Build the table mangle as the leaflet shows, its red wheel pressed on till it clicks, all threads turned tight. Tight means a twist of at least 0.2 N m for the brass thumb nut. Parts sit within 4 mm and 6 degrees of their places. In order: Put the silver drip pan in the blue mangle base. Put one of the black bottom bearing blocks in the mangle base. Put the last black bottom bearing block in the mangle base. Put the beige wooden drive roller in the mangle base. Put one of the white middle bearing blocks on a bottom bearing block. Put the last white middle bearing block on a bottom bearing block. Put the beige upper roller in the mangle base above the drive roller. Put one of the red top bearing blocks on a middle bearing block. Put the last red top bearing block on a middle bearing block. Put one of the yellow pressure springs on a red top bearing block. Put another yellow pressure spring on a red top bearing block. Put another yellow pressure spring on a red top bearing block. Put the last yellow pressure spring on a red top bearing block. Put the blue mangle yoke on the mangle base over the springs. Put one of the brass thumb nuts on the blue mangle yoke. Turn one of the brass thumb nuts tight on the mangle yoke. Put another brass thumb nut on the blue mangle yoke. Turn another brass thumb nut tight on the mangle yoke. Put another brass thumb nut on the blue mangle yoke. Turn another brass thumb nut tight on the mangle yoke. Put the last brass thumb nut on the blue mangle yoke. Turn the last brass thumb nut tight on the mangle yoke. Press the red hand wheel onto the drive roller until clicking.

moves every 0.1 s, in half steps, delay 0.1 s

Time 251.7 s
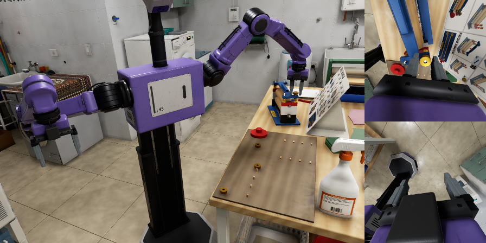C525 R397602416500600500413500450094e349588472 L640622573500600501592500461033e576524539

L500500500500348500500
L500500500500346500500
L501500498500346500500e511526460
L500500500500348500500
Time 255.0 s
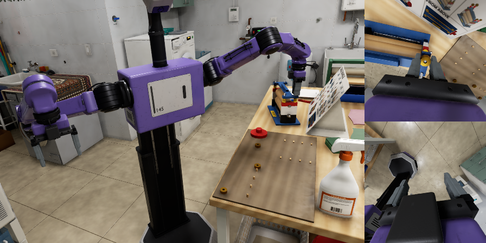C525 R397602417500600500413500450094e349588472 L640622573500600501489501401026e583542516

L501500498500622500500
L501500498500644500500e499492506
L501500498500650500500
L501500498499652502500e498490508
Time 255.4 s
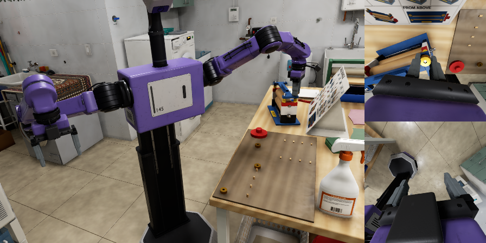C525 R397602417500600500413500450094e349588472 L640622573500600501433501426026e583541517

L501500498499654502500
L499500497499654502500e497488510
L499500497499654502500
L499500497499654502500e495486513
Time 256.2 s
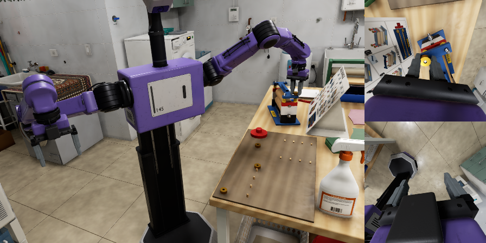C525 R397602417500600500413500450094e349588472 L640622573501600500433500574026e581536521

L499500497502656501500e494482519
L499500497500656500500
L498500499500654500500e492482523
L498500499500654500500
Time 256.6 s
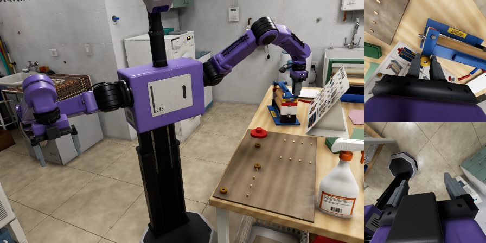C525 R397602417500600500413500450094e349588472 L640622573500600500511500599026e580533524

L498500499502654501500
L498500499502654501500e491478532
L498500499502654501500
L498500499500654500500e491478536
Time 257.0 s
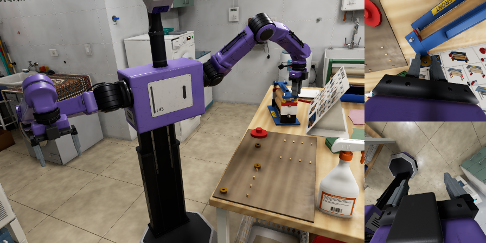C525 R397602417500600500413500450094e349588472 L640622573500600500581500559026e579530529

L498500499499654502500
L500500500499654502500
L500500500499654502500e486478550
L500500500499654502500
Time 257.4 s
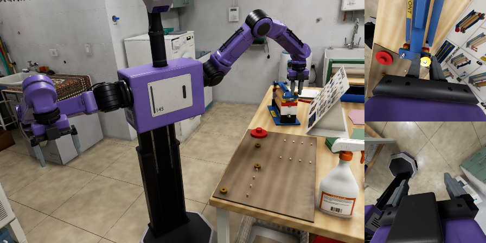C525 R397602417500600500413500450094e349588472 L640622573500600500598500479026e577526535

L500500500500654500500
L500500500500650500500e485482556
L500500500500616500500
L500500500500570500500
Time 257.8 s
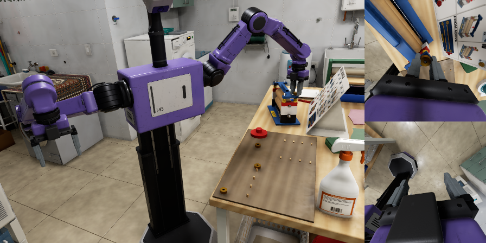C525 R397602417500600500413500450094e349588472 L640622573500600500550500414026e575523544

hold
hold
hold
hold
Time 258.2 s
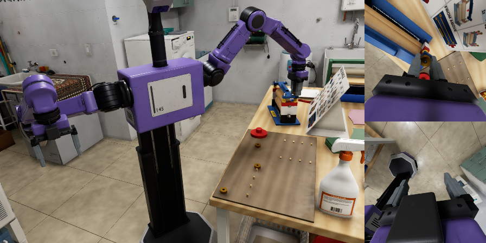C525 R397602417500600500413500450094e349588472 L640622573500600500531500405026e574522547

L501500498500500500510
L501500498500500500507
hold
hold
L499498502500484500500
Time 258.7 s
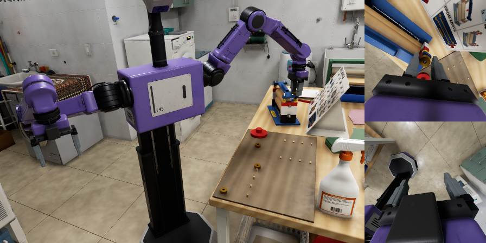C525 R397602417500600500413500450094e349588472 L640622573500600500531500405033e574522547

L499498502500440500500
L499498502500396500500
L500500500500366500500e514516446
L501500498500354500500
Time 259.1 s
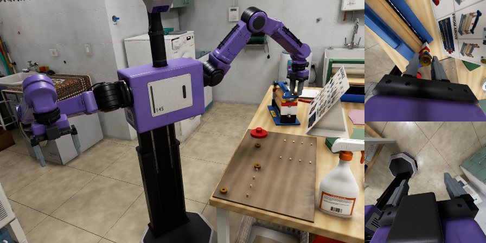C525 R397602417500600500413500450094e349588472 L640622573500600500561500421033e575523544

L501500498500348500500
L500500500500348500500e514524446
L500500500500348500500
L500500500500348500500
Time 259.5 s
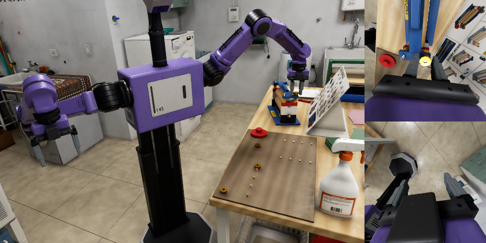C525 R397602417500600500413500450094e349588472 L640622573500600500600500491033e577526536

L500500500500346500500e512526458
L500500500500346500500
L500500500501346498500
L500500500501348498500e509524468
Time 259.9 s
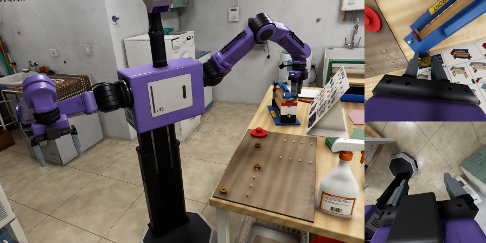C525 R397602417500600500413500450094e349588472 L640622573500600500573500568033e579530529

L500500500498348499500
L500500500498348499500e508524473
L500500500498348499500
L500500500500348500500
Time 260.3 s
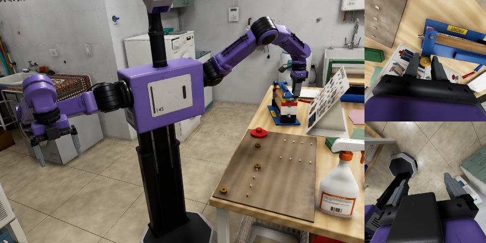C525 R397602417500600500413500450094e349588472 L640622573500600500499500600033e580533524

L500500500500346500500e507520479
L500500500500346500500
L500498500500346500500e506520481
L500500500500348500500
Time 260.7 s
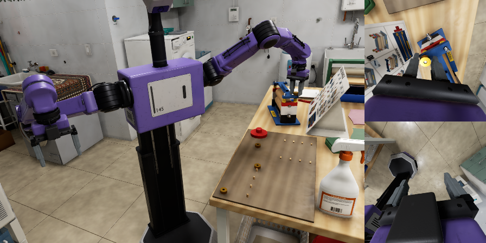C525 R397602417500600500413500450094e349588472 L640622573500600500425500566033e581536521

L500500500500348500500e504518484
L500500500501348498500
L500500500501346498500e503514486
L500500500501346498500
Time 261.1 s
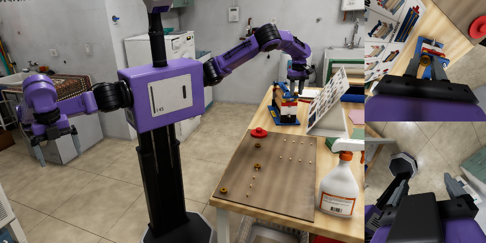C525 R397602417500600500413500450094e349588472 L640622573500600501401500489033e582539519

L500500500498346499500e503512490
L500500500498348499500
L499500502500348500500e503514490
L500500500500364500500
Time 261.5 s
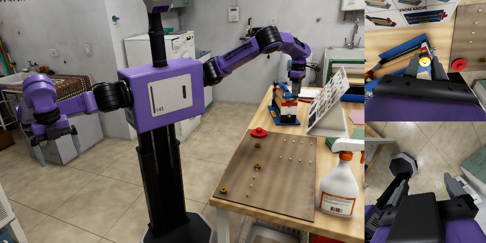C525 R397602417500600500413500450094e349588472 L640622573500600500442500418033e583541517

L500498500500406500500
hold
hold
hold
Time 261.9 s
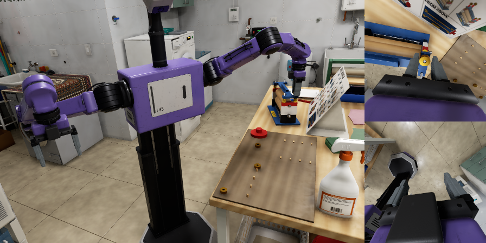C525 R397602416500600500413500450094e349588472 L640622573500600500489500401033e583542516

hold
L500502500500500500483
hold
hold
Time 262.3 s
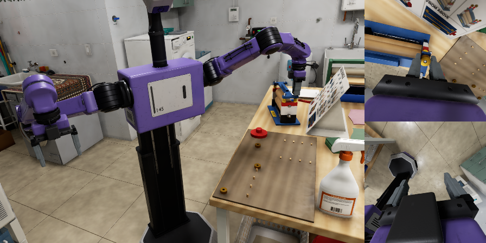C525 R397602417500600500413500450094e349588472 L640622573500600500490500401024e583542516

hold
L498500499500504500500
L498500499500538500500
L498500499500584500500e500498500
L498502499500622500500
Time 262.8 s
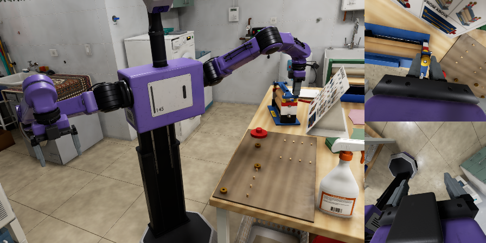C525 R397602417500600500413500450094e349588472 L640622573500600500481500402024e583542517

L498502499500644500500
L498502499500650500500e497492505
L498500499500654500500
L498500499500654500500
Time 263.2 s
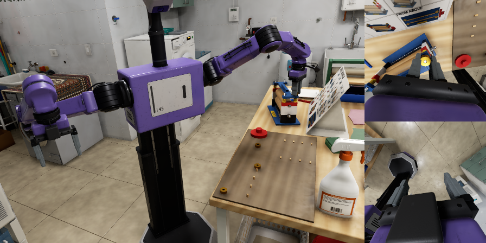C525 R397602417500600500413500450094e349588472 L640622573500600500419500441024e583540517

L498500499500654500500e497490510
L500500500500654500500
L500500500500654500500
L500500500502654501500e496486511
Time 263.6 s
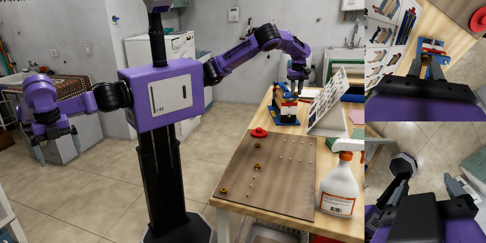C525 R397602417500600500413500450094e349588472 L640622573500600500402500521024e582539519

L500500500502654501500
L500500500502654501500e496486511
L500500500502652501500
L501500498502652501500e494484515
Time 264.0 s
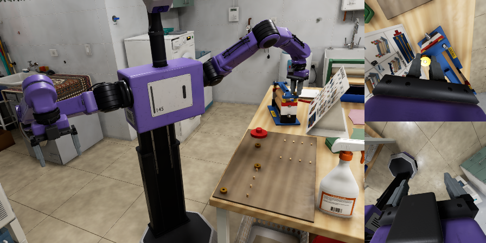C525 R397602417500600500413500450094e349588472 L640622573500600500451500587024e581536521

L501500498502652501500
L501500498500654500500e494482519
L501500498500654500500
L501500498500654500500
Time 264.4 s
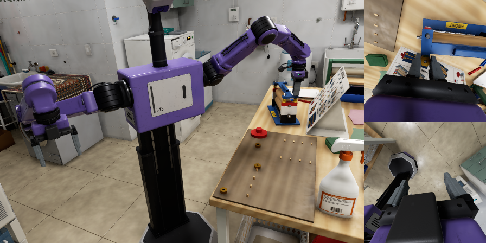C525 R397602417500600500413500450094e349588472 L640622573500600500531500595024e580533525

L501500498500654500500e491478529
L501500498500654500500
L501500498500654500500
L501500498500652500500e488478539
